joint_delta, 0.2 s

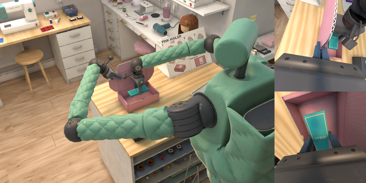R joints 81 17 -96 91 81 -82 -14, 762 107 101, 0 0 -100, 100 0 0, 53. L joints 60 47 -60 91 107 -71 -58, 848 199 195, -1 -71 -70, -100 1 0, 2. Torso joints 750. Base. Camera -520 751 1251, 70 -35 -63, -48 -88 -4

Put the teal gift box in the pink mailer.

R477496485485477526495490 L501500499501497500501498 B500500500
